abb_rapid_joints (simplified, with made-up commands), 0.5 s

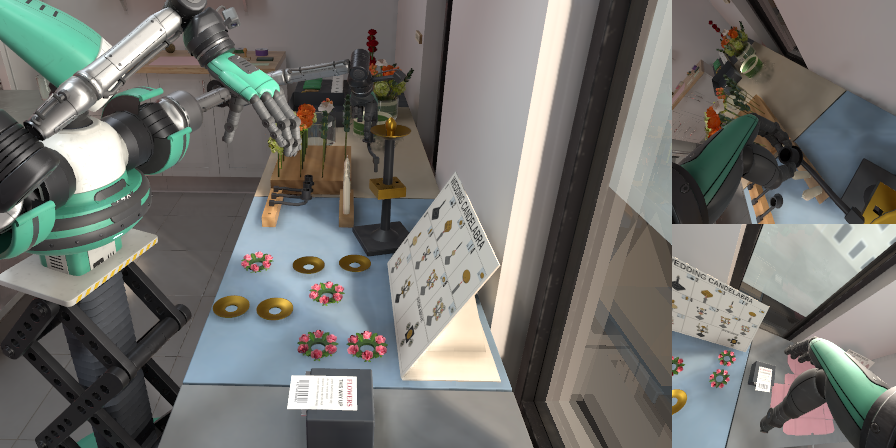R joints 126 28 -75 94 -94 103 -115, 452 -40 469, -1 0 -100, 100 0 -1, 96, tips 15 -12 123, 21 106 124, 4 106 125, -13 107 122, -28 104 102. L joints 131 78 -117 72 63 -100 85, 431 653 270, 2 -11 -99, 13 -99 11, 19, tips 15 -30 124, 24 -65 125, 6 -63 125, -10 -43 56, -22 -42 51. Torso joints 294. Base. Camera 835 -762 743, -30 84 -46, 94 34 1
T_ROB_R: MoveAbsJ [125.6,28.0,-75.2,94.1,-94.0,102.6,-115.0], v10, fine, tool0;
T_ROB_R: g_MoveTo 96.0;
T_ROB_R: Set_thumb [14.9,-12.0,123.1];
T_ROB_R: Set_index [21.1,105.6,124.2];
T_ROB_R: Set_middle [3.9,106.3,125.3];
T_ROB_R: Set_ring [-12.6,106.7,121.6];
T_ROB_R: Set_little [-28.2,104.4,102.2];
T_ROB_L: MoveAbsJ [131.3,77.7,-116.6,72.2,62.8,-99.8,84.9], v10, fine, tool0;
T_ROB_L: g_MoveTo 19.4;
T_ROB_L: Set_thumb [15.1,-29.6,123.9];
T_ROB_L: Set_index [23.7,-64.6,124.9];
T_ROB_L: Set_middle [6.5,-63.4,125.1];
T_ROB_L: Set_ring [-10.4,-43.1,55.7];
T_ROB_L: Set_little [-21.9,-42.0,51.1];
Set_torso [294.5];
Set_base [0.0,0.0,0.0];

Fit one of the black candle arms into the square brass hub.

T_ROB_R: MoveAbsJ [125.5,28.1,-75.2,94.0,-94.0,102.6,-115.1], v10, fine, tool0;
T_ROB_L: MoveAbsJ [129.0,74.2,-116.6,67.2,64.3,-99.8,88.0], v40, fine, tool0;
T_ROB_L: g_MoveTo 4.5;
T_ROB_L: Set_thumb [16.1,-45.8,118.8];
T_ROB_L: Set_index [22.2,-57.8,122.9];
T_ROB_L: Set_middle [5.5,-54.4,121.1];
T_ROB_L: Set_ring [-10.6,-43.5,55.5];
T_ROB_L: Set_little [-21.4,-41.5,51.7];
